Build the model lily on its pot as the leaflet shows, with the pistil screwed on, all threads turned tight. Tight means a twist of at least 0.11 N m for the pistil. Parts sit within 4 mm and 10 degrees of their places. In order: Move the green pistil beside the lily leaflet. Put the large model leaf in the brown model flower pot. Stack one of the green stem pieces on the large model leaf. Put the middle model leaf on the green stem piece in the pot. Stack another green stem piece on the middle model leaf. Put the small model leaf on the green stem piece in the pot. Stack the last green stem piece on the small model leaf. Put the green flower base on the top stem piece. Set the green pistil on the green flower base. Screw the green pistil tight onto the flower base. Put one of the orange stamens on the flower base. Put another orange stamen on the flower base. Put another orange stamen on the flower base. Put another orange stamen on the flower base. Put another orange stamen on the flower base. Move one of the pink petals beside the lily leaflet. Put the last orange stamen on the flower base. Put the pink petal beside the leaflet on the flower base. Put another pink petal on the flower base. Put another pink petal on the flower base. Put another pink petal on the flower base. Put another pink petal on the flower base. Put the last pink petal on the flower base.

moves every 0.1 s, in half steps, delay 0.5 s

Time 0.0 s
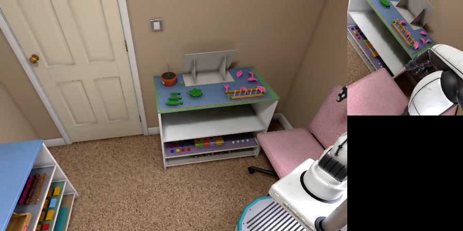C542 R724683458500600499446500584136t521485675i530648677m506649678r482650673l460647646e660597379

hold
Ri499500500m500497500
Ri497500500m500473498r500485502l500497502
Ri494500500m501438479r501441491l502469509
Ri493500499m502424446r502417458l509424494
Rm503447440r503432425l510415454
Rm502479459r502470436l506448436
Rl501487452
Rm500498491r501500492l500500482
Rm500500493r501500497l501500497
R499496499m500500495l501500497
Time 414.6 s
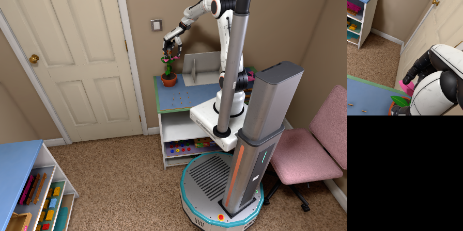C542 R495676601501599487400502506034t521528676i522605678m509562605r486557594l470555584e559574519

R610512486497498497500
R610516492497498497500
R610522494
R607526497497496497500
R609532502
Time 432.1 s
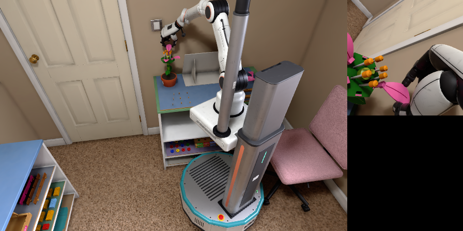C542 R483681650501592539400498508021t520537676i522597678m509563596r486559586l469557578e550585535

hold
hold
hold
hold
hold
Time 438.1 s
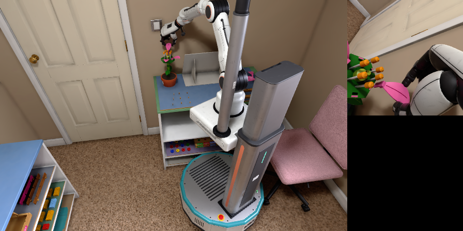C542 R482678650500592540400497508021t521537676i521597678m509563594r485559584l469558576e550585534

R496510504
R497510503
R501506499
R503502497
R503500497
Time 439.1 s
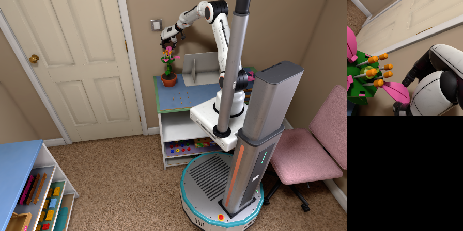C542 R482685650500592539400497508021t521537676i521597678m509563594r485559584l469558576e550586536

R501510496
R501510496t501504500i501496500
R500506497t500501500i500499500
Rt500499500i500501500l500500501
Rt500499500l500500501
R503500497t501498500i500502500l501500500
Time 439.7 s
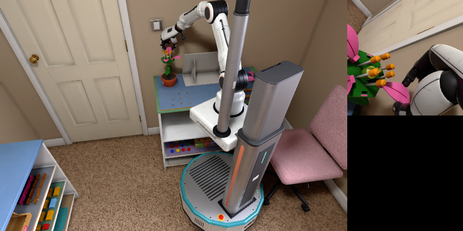C542 R482686650500592539400497508021t521537676i521597678m509563594r485559584l469558576e549586536

Rt501498500i500502500l501500499
Rt500496500i500504500
Rt500496500m500500503r500499503l500499502
Rm500499507r501497504l501498505
Rm500499508r501497505l501498506
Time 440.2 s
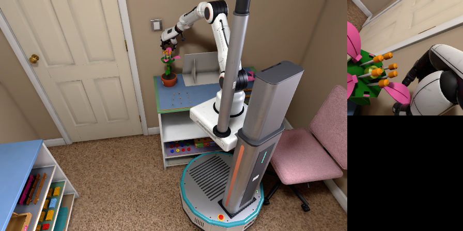C542 R482688649500592539400497508024t520535676i521599678m509563594r485559584l469558576e549587536

R500494497m500500503r500498504l501499505
R501478490m500500503r500500503
R509462484t500502500i500497500m500500504r500501504l500500503
R546462488500502500500t501504500i501495499m500500502r500501502l500500501
R589474497497506500500t500502500i500497500m499501502r500501502l500500501
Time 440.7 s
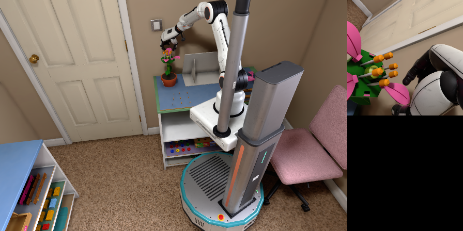C542 R482688649500592539400497508030t521531676i521603678m509561601r486556588l470556580e549587536

R609488504497508500500
R615494510497508500500t500503500i500496500m500500498r500500498l501500498
R612500510497506500500m500500501r500500501l501500500
R614502511497508497500t500504500i499495500m500500501
R615504513497508497500t500504500i499496500
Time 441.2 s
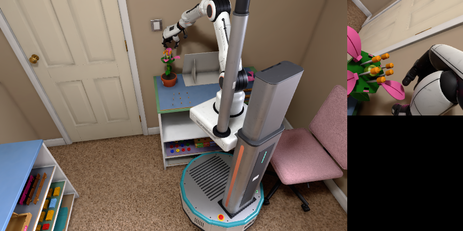C542 R492681648501592539401497510025t521534676i522599678m509562604r486557593l469556584e554582532

R611506511497508497500i500495500
R614510511497510497500t500503500i500494500
R612510510499510499500t500504500i500495500
R614512511499510499500
R614514511497508497500t499500500
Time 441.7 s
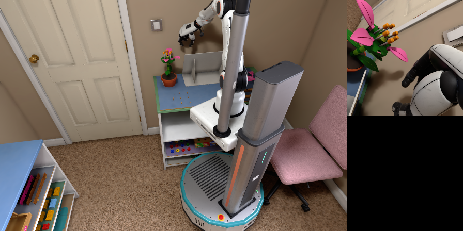C542 R519680651503593538401496516020t521537676i521596678m509562605r486557594l470555584e563580530

R608516512497508497500t500502499i500495499m500500499r500500498l500500499
R610518513497510497500t500501500i500499500m499500500r499500500l500500501
R611522511499510499500i501498500l501500500
R610522513499510499500t500503500i501497499m500500497r500501497l500501497
R604524510499510499500t500499500i500501500m500500501r500500501l501500500
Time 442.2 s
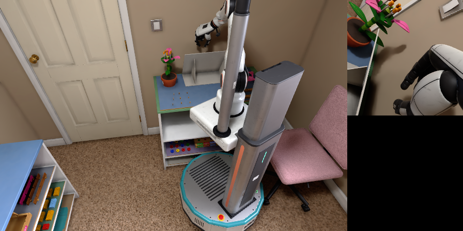C542 R553684655506593536403497525012t521542676i522589678m509562605r486557594l470555584e574581533

R607530510497510497500t500501500i500503500r500500501l500500501
R607534510499510499500
R605536512499510499500
R603542512499508499500
R598546511500508497500
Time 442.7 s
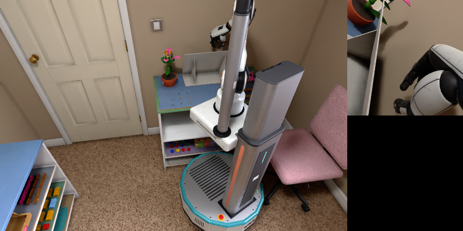C542 R583690659509594533406498533007t521544676i523585677m508562604r486557592l470556583e585587539

R597554509500510497500
R588560510499510499500
R584572509499508499500
R574580508501508499500
R560588505501508499500
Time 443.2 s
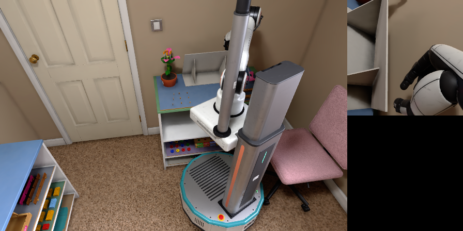C542 R612702662512595530409499541009t521545676i523588678m508562606r486557594l470556585e598600546

R544592505500506497500
R524580503500504497500
R510564501503504497500
R501534499
hold
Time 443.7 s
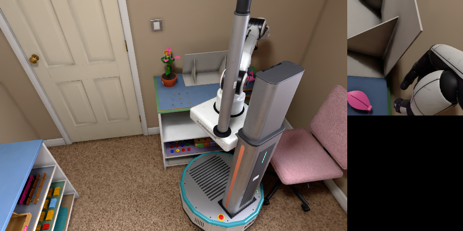C542 R634723664513595527412499548009t521545676i523588678m508562606r486557594l470556585e610619553

R499496499
R499496499500500500500
R499498499
hold
hold
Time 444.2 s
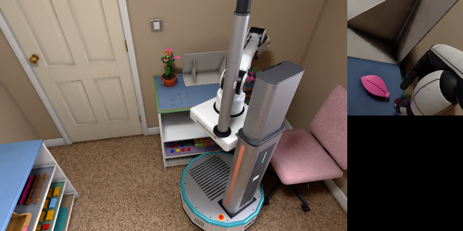C542 R637737665515595527413500550009t521545676i523588678m508562606r486557594l470556585e612628555

hold
R497496497
hold
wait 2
R500520497501500499500
R500540497503500497500
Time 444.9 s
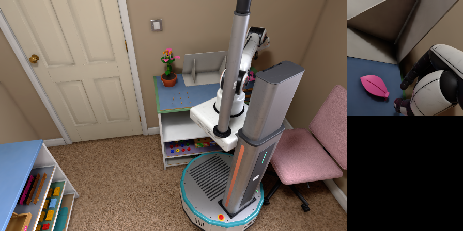C542 R637737665515595527413500550009t521545676i523588678m508562606r486557594l470556585e612628555

R498548496504500498500
R500538497
R500530497501500499500
R499520499
R497508497
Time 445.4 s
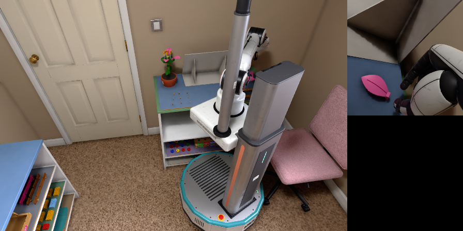C542 R637742665516595527413500550009t521545676i523588678m508562606r486557594l470556585e613630556

hold
R500498497
Rt500502500i500499500
Rt500504500i500497500
hold
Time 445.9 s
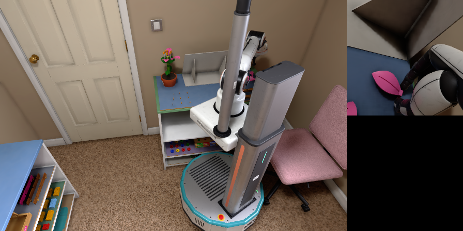C542 R637749665516594528413500550009t521545676i523588678m508562606r486557594l470556585e613634557

Rt500504500i500497500
Rt500503500i500497500
Rt500503500i500497500
Rt500503500i500496500
Rt500501500i500499500m500500499
Rt500504498i500496498m501500497r500500498l500500498
Rt500508497i500493497m501499495r500500496l501500496
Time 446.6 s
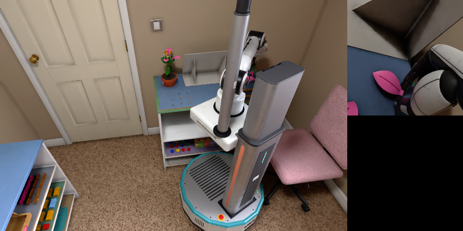C542 R637749665517594529413500550002t522549676i523585678m508562606r486557594l470556585e613634557

R500496497m500500495r500500496l501501496
R499484499m500500495r500500496l501501496
R499470499t501507498m500500495r500500496l501501496
R499460499m500500496r500501496
R500460497m500500496r500501496l500501497
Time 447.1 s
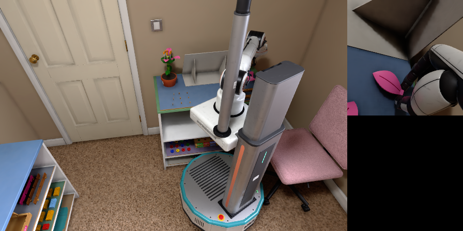C542 R637749665517594529413500550000t522551676i523583678m509562604r486557593l470556583e613634556

R500474497m500500496r500501496l500501497
hold
Rm500500496r500501497l500501497
hold
R499490499m500501497r499502498l500501498
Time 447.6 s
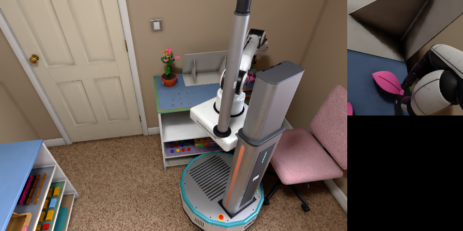C542 R637743665517594529413500550000t521551676i523582677m509562597r486558586l470557577e612629555

R500456497
R498418496
R497392494i501493498m500501499r500502499
R494386492
R494382492
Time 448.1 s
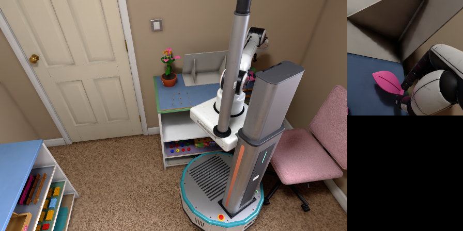C542 R637741665517594529413500550000t521551676i523582677m509562591r486559581l469559573e612628555

R492384488499498501500
R489388482499490501500
R489386479499480501500
R487384472497474503500
R483392465497468503500
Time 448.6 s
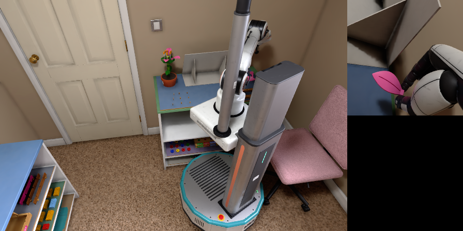C542 R636717664517594529413500550000t521551676i523582677m509564589r486561580l469559572e609612549

R478396459497462503500
R471402449497458503500
R461424433496452504500
R454456420494448503500
R453504417494446503500
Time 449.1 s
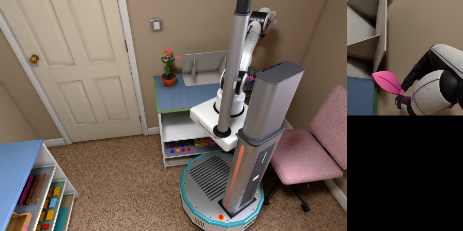C542 R634686659512594531407499536000t521551676i523582677m509564589r486561580l469559572e607602544

R455548424493446505500
R462584438493448505500
R469598451493452505500
R477606460493456505500
R480610468494458503500
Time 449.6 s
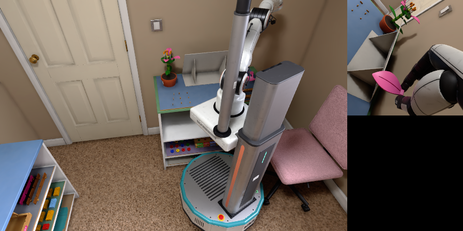C542 R624667643497594533400499493000t521551676i523582677m509564589r486561580l469559572e605596540

R483610477496464502500
R486612479496466499500
R491612483499470499500
R491608486499478499500
R494608489499486499500
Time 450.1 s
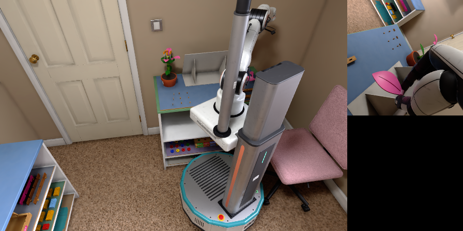C542 R615691628480595525413495450000t521551676i523582677m509564589r486561580l469559572e605604546

R497608492501492499500
R497592494
R498576496
R500562497
R500548497
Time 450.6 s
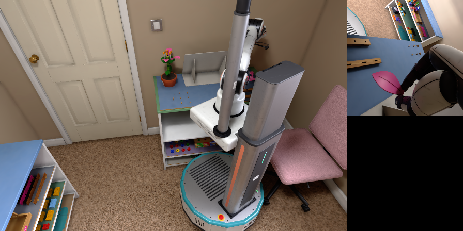C542 R611722623474595516430493429000t521551676i523582677m509564589r486561580l469559572e606621556

R500532500
R500518500
hold
R500500497
hold
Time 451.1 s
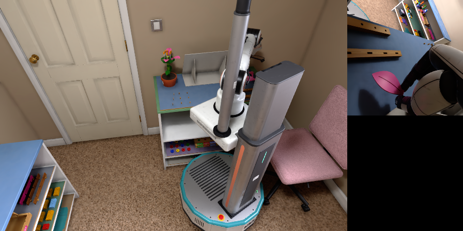C542 R611745622473595516432493427000t521551676i523582677m509564589r486561580l469559572e608633559

hold
Rt500505499i501495499
Rt500502500i500498500
Rt500499500i500501500
Rt500499500
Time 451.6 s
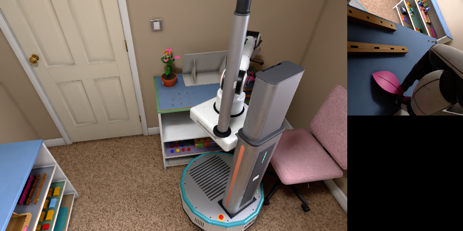C542 R611749622474595516432493427000t521551676i523582677m509564589r486561580l469559572e608634559

Rt500498499i499502499
Rt500498500i499503500
Rt500497500
Rt501497500i500502500m500498504r500498503l501498503
Rt501497500i500502500m500497506r500496505l500498505
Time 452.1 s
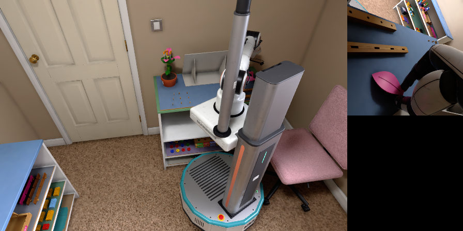C542 R611749622474595516432493427003t521550676i523583678m509564589r486561580l469559572e608634559

Rt500497500m499499511r500497509l501496505
R499496499t500498501i500502501m499500508r500499507l501498507
R499478499m500500504r500500506l500500505
R500460497499504499500i499500500m500500503l500501504
R498460496497520497500m500500503r500500503l501500503
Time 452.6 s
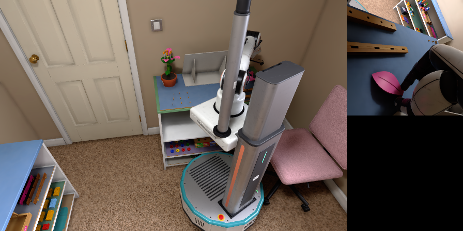C542 R611749622474595516432493427007t521546676i522587677m510562593r486559583l469558575e608634559

R498472493494538495500m500500503l501500502
R500482492491550495500m500500503r500499502l501499502
R501484493490554493500
R501488493488556495500r500500501
R501488493490558496500
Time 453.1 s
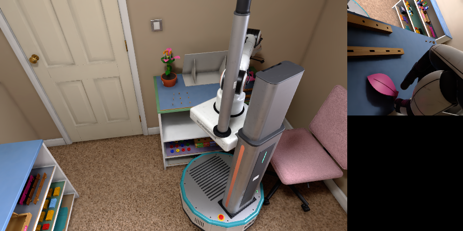C542 R611743622476596517427494432010t521544677i522589678m509561602r486558592l469556583e608628558

R502490491490556496500
R502490491489556498500t500498500i500502500
R501492493489556501500t500492500i500508500
R503492494490556502500t500487500i500513500m499501501
R504492493490556502500t500487500i500513500
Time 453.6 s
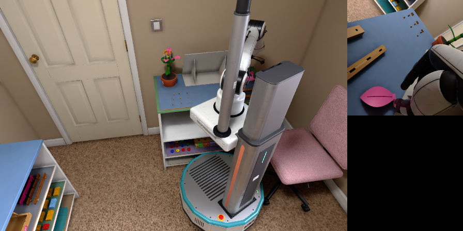C542 R612740621491598515403495478010t521544677i522589678m509561605r486557594l470555585e609614551

R504490493489558503500
R504492493490558505500
R505494494490556505500i499501500
R505494491492556506500
R504492493492554506500
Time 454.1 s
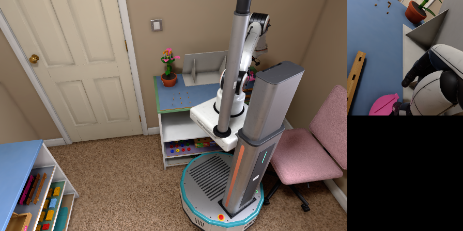C542 R613738619498600505405496532028t521532677i522601678m508562606r486557594l470555585e608604545

R505494491493556507500
R507494493495556509500
R507494490495556509500
R507494490495556509500
R507496490496556510500
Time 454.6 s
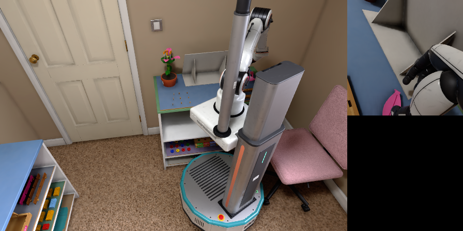C542 R614737617493600497436498577034t521528677i522604678m508562606r486557594l470555585e607596538

R507496490499556510500
R506496487499556510500
R506498487499554510500
R505498488502550510500
R502498489503546508500
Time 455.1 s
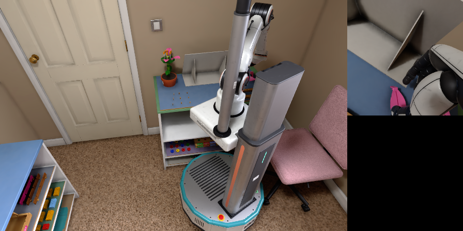C542 R616736615481598498486499599034t521528677i522604678m508562606r486557594l470555585e604590533

R502498489503542506500
R501502490503540506500
R502504491503538506500
R503502494503534506500
R500502497503526503500
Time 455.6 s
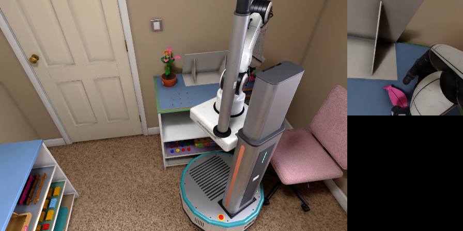C542 R618735613473596510536500593034t521528677i522604678m508562606r486557594l470555585e600585529

R499504499503518500500
R499502499
R499500499500502500500
hold
hold
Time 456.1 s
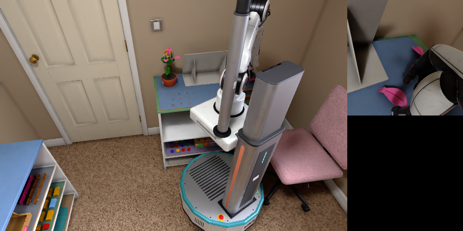C542 R619736611472594521563502577034t521528677i522604678m508562606r486557594l470555585e597584529

hold
hold
R500498500
hold
R500500500
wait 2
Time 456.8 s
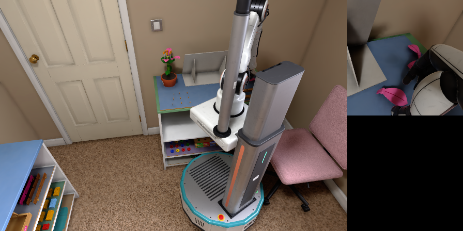C542 R619736611474594523568501573034t521528677i522604678m508562606r486557594l470555585e596584530

R499498499
R500508503
R508528510500500497500
R509542511
R505544507
R501536501
R501526499
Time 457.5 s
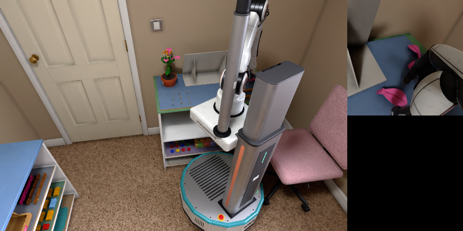C542 R619737612474594523568501573034t521528677i522604678m508562606r486557594l470555585e596584531

R500516497
R499506499
hold
hold
Rt500506500i500495500
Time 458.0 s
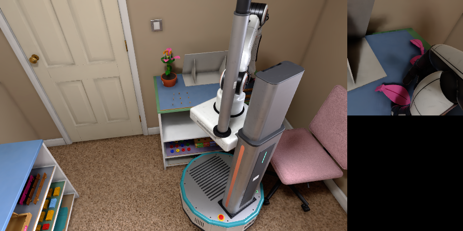C542 R620748613474594523568501574034t521528677i522604678m508562606r486557594l470555585e600592538

hold
Rt500506500i500495500
Rt500505500i499495500
Rt500504500i499495500
Rt500504500i500494500
Rt500501499i500497499
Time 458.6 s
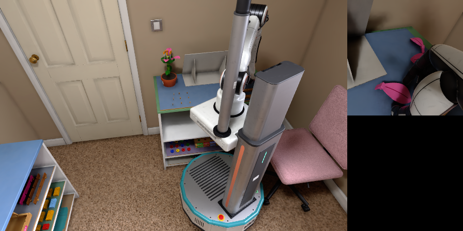C542 R620749613475594523568500573030t521531677i522602678m508562606r486557594l470555585e600593539

Rt500503499i500496499m500500497r500500497l500501497
R500492500t500505499i500495499m501500495r500500496
R500480500r500500496l500500496
R500466497m500500496r500501496l500501497
R500458497
